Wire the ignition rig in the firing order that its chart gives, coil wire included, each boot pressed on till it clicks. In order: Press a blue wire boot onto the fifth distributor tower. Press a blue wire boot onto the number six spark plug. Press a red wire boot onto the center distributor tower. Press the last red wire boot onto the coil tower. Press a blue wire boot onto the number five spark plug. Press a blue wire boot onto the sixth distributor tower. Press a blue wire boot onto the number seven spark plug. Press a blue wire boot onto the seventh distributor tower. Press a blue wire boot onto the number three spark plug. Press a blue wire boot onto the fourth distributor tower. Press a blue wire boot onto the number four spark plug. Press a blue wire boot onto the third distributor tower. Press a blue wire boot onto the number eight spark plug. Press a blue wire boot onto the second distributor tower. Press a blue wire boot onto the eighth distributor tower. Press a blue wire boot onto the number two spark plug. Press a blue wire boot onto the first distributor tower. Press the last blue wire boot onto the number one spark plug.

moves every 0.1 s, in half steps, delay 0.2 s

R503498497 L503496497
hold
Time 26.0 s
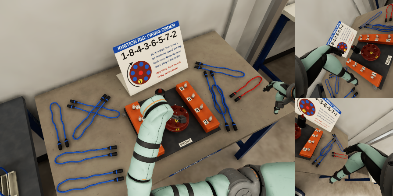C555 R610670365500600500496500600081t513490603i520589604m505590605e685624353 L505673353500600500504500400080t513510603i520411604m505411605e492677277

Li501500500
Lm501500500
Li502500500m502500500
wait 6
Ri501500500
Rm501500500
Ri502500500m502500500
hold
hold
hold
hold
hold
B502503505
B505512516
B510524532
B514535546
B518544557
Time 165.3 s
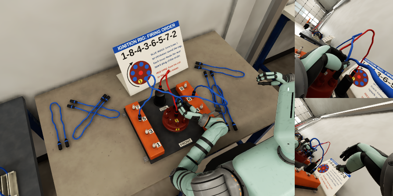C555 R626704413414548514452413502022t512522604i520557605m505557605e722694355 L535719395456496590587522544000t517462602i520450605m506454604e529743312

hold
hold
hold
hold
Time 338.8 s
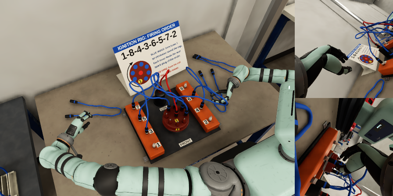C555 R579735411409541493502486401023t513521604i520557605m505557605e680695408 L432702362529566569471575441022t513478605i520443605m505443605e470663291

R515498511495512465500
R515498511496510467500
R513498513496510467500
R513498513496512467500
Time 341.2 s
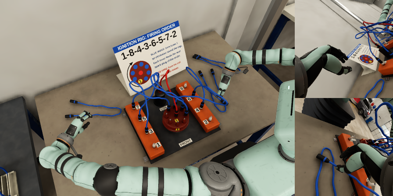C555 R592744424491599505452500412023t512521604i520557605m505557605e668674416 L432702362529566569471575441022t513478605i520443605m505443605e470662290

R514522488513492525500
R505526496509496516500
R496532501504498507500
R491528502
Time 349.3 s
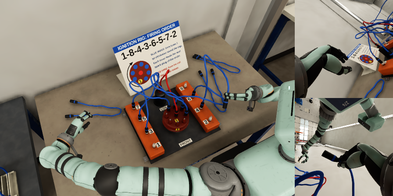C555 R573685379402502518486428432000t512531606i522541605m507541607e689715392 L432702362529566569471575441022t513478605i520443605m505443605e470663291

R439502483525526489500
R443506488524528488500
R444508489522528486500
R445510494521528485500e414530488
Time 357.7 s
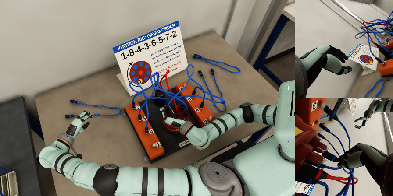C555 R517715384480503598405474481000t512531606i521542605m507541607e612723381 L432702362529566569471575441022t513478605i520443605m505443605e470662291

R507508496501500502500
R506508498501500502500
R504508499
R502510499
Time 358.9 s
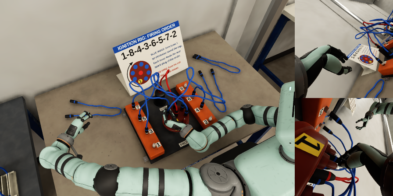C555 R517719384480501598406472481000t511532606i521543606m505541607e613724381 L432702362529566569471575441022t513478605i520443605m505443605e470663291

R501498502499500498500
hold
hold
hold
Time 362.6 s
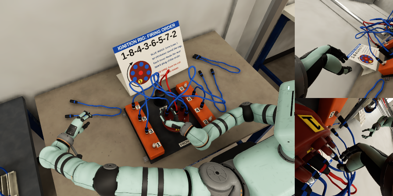C555 R517718384480500598402499480017t513525604i520555605m505554605e612722382 L432702362529566569471575441022t513478605i520443605m505443605e470662291

Rt500502501i500495500m500496501
Rt500503501i500495500m500496501
Rt500504500i500495500m500495500
Rt500506500i500495500m500494500
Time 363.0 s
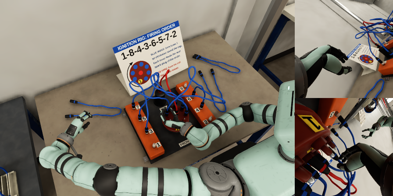C555 R517718384480499598402499480010t513528605i520550605m505550605e612722382 L432702362529566569471575441022t513478605i520443605m505443605e470662291

Rt500507499i500494499m500494499
Rt500508499i500493499m500495500
Rt500504499m500494499
Ri499498499m500493499
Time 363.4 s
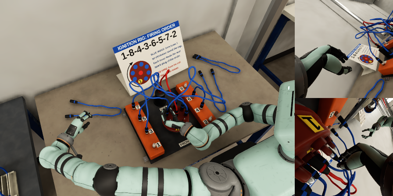C555 R517718383480500598402499480005t513528606i521546606m505545606e612722382 L432702362529566569471575441022t513478605i520443605m505443605e470662291

Rt500512497i498495498m500496498
Rt500517496i498494498m499495497
Rt500518495
Rt501519495i498493498m499494497
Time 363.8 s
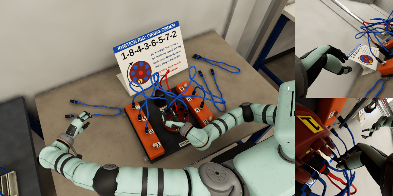C555 R517718383480500598402499480004t513526606i520543606m506542607e612722382 L432703362529566569471575441022t513478605i520443605m505443605e470662291

Rt501520494i498492497m499493496
Rt501521494m499492496
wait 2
Rt501525491i496489496m499489494
R503500503t503535484i494484493m499484490
R503504503t505543476i493480490m499480487
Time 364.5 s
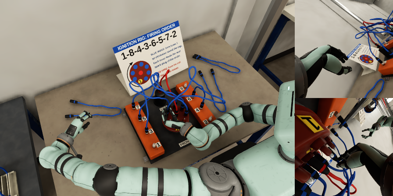C555 R517718383480499598402499480003t513528607i521544606m504544607e612722382 L432702362529566569471575441022t513478605i520443605m505443605e470662291

R503508503i493480490
R503512503
R503516503t504543476e500496503
R503520503
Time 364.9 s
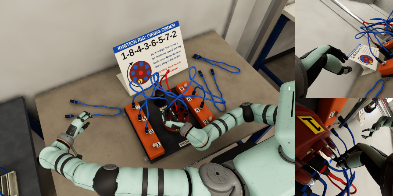C555 R517718383480499598402498480002t514529606i522544606m505542606e612722382 L432702362529566569471575441022t513478605i520443605m505443605e470662291

R503522503
R503524503
R504526505
R502530506
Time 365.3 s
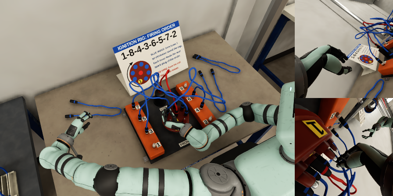C555 R517719383480498598402498480002t514529606i521545606m505542606e611722382 L432702362529566569471575441022t513478605i520443605m505443605e470663291

R502534506i492478489
R501498504499500498500
L500500506
hold
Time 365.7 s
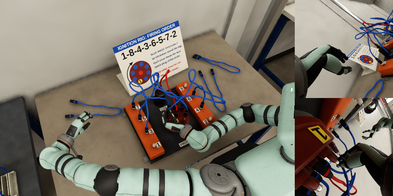C555 R517720383480498598402498480002t514529606i522545606m505542606e612722382 L432702362529566569471575441022t513478605i520443605m505443605e470663291

hold
R505500503499500498500
hold
hold
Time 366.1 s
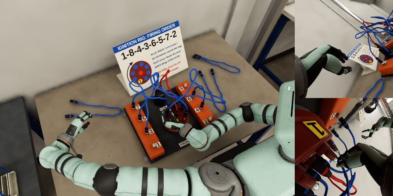C555 R517719383480498598402498480002t514529606i522545606m505542607e612722382 L432703362529566569471575441022t513478605i520443605m505443605e470663291

R503498500500500500500
hold
hold
hold
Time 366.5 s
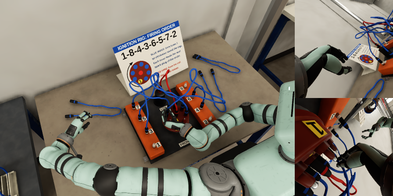C555 R517719383480498598402498480002t514529606i522545606m506542607e612722382 L432703362529566569471575441022t513478605i520443605m505443605e470663291

R503496500
hold
R503498500
hold
R503496500
hold
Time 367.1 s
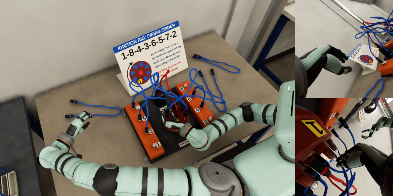C555 R517719383480498598402498480002t514529606i522544606m506542607e612722382 L432703362529566569471575441022t513478605i520443605m505443605e470663291

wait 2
Ri492480491m497481487
Rt503537482i493483492m498485490
Rt500519492i497494497m499496495
Rt499503497i499504500m500506498
Rt498500498i498506500m500507499
Ri498505499m500507500
Rt499499499i498504498m500504500
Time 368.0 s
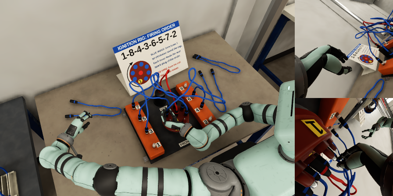C555 R517719383480499598402498480006t514529605i521548606m505547605e612722382 L432703363529566569471575441022t513478605i520443605m505443605e470663291

Rt499500499i499501499m500501500
Rt499499499i500501500m500501500
Rt499493499i500506501m500506500
Rt499492499
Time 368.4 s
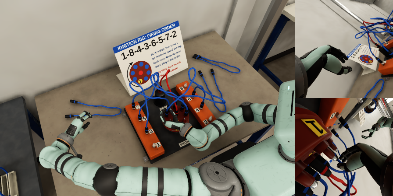C555 R517719383480498598402498480011t513528604i520551605m505551605e612722382 L432703362529566569471575441022t513478605i520443605m505443605e470663291

Rt500495500
R503498497t500499501
R507500486499500498500e495498497
R511502470e491496495
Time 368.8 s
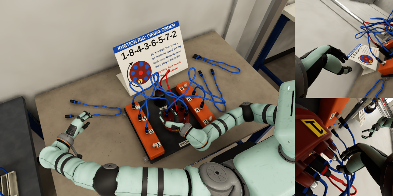C555 R517719383480498598402498480023t512521604i520557606m505557605e612722382 L432703362529566569471575441022t513478605i520443605m505443605e470663291

R520500449497494503500e495502494
R527496433494484505500
R541494434494476508500
R557496444491470511500
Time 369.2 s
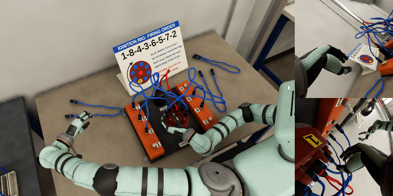C555 R520720373474501597403497474022t512522604i520557606m505557605e612723381 L432703362529566569471575441022t513478605i520443605m505443605e470663291

R570500462486468512500
R578504481485470513500
R582510502483472514500
R586514519480476514500
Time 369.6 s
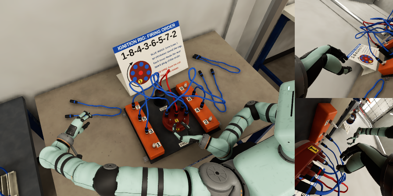C555 R534720364452507588413485453022t512522604i520557606m505557605e625725389 L432703362529566569471575441022t513478605i520443605m505443605e470663291

R591516536478480511500
R591518549475482511500e623454553
R585520561474486509500e621440545
R579520569473490505500e619436530
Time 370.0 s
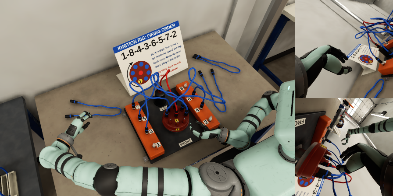C555 R552725370437516576423469444022t512522604i520557606m505557605e651719401 L432703362529566569471575441022t513478605i520443605m505443605e470663291

R574518576472494500500e612432518
R570516580472496498500e601428509
R561512585472498495500e588426502
R555510587471500490500e574426498
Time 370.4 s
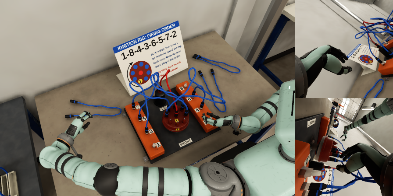C555 R568730386433531567427457447022t512522604i520557606m505557605e675704406 L432703362529566569471575441022t513478605i520443605m505443605e470663291

R549508589471502488500e557428496
R542506593470502486500e544434497
R534500594470502483500e530438498
R529498591472502479500e518446500
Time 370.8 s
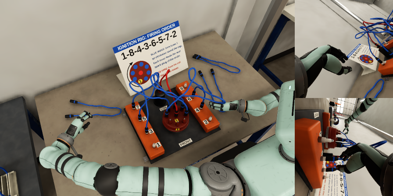C555 R578733406437551558423453458022t512522604i520557606m505557605e689688405 L432703362529566569471575441022t513478605i520443605m505443605e470663291

R522496589474502478500e505454503
R518494587474502478500e494462508
R513494583474502475500
R507494580473500473500
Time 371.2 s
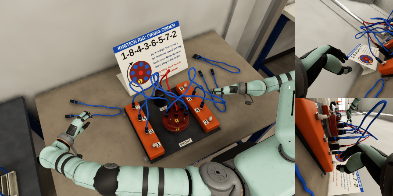C555 R583733426448572546415458468022t512522604i520557606m505557605e691678406 L432703362529566569471575441022t513478605i520443605m505443605e470663291

R502492577474500472500
R498492572477500472500
R494494568477498472500e439486527
R492496565477496470500
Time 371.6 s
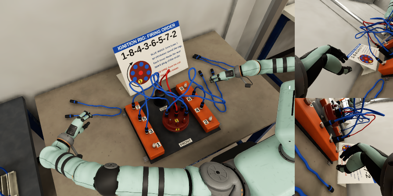C555 R584733445466590528407473475022t512522604i520557606m505557605e682671411 L432703363529566569471575441022t513478605i520443605m505443605e470663291

R489500559477496470500
R487506550478496471500
R487518540481496471500
R487528532482496473500
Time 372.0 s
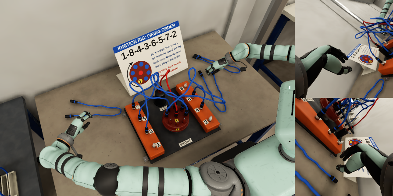C555 R582734455484598512404487475022t512522604i520557606m505557605e666671416 L432703363529566569471575441022t513478605i520443605m505443605e470663291

R494532518486496478500
R500530506491496486500
R502520499496498493500 L506494498
R503506497
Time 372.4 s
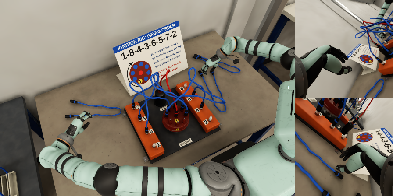C555 R580741460499600501404500473022t512522604i520557606m505557605e649674418 L432703363529566569471575441022t513478605i520443605m505443605e470663291

hold
hold
hold
R502496499 L504494499
Re503506503 Le500506500
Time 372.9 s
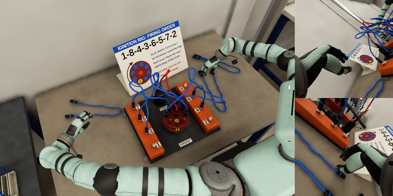C555 R580742460501600500404501473022t512522604i520557606m505557605e648675418 L432703362529566569471575441022t513478605i520443605m505443605e470663291

R503494497e509508508 Le499510496
Re512512511 Le498514494
Re512510511 Le499514493
R503496500e512512511 Le499518493
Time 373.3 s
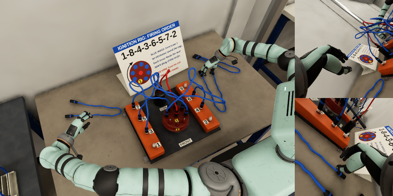C555 R580742460501600501404501473022t512522604i520557606m505557605e650676419 L432703362529566569471575441022t513478605i520443605m505443605e470664289

Re509514511 Le499518493
R503498497e506514508 L503494497e499518496
Re501510504 L503496497e498514501
Le498510504
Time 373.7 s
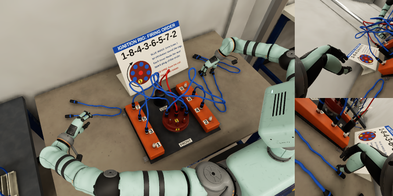C555 R580742460501600501404501473022t512522604i520557606m505557605e653678421 L432703363529566569471575441022t513478605i520443605m505443605e470667286

hold
hold
hold
hold
R498518504
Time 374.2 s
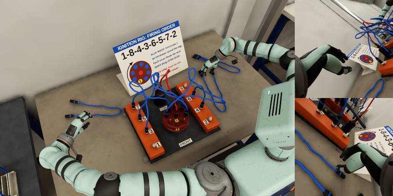C555 R580742460501600501404501473022t512522604i520557606m505557605e654679422 L432703362529566569471575441022t513478605i520443605m505443605e470668286

R495536509501498502500
R490544516503496503500
R488548520501496502500
R493548514501498502500
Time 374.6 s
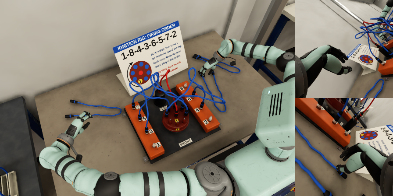C555 R578750463500600501404500471022t512522604i520557606m505557605e649684422 L432703362529566569471575441022t513478605i520443605m505443605e470668286

R498542504
R503532500
R503522497
R503512497
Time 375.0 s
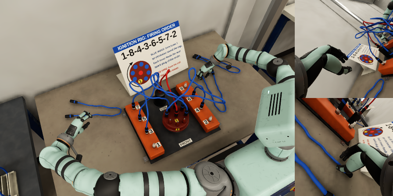C555 R577758465499600501405500470022t512522604i520557606m505557605e644691421 L432703362529566569471575441022t513478605i520443605m505443605e470668286

hold
Rt501502500i500499500
Rt501506499i500497499m500498499
Rt501510498i500495499m500496499
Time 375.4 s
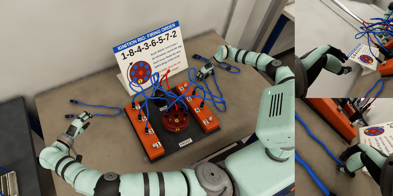C555 R577760465499600501405500470022t512522604i519556605m505557605e644692421 L432703362529566569471575441022t513478605i520443605m505443605e470668286

Rt501512497i500494499m500495499
Ri500496499
Rt501507498i500497499m500497499 L503496500
hold
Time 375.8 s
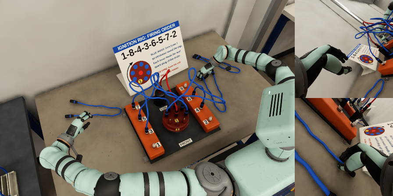C555 R577760465499600501405500470007t513532602i520551604m505552604e644692421 L432703362529566569471575441022t513478605i520443605m505443605e470668286

Ri500498500
Rm500498500
hold
Ri500497500
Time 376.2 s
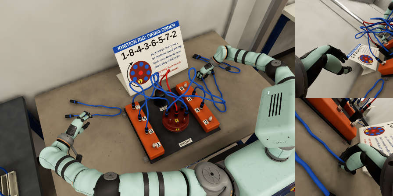C555 R577760465499600501405499470006t513533602i520551604m505552604e644693421 L432703362529566569471575441022t513478605i520443605m505443605e470668286

Rt501504499
Rt501506498i499496499m500497499
Rt501511496i499493498m500494498
R506498498t501512496
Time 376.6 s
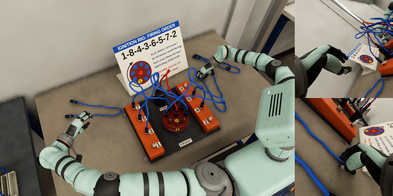C555 R577760465499600501405499470005t513533602i520550604m505551604e644693421 L432703362529566569471575441022t513478605i520443605m505443605e470668286

R506482498
R503466497498500501500t501513495i499492497m499494497
R502460496487504506500i498492497m499493497
R502466490475508511500
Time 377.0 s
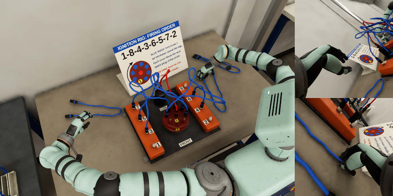C555 R577757465499600501404499470004t513533603i520550605m506550604e645690422 L432703363529566569471575441022t513478605i520443605m505443605e470668286

R501472486471510512500
R501476483469512513500t502513495
R502478480468512514500
R502478477469512516500
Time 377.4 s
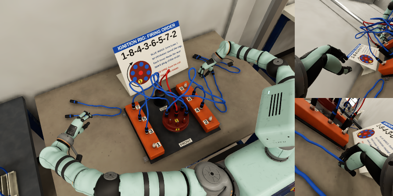C555 R576750462490598481403486479004t513533603i519550605m505550604e645692421 L432703362529566569471575441022t513478605i520443605m505443605e470668286

R501478476470514514500i499491497
R499480474469514513500
R498482476469514513500
R497482474470514514500
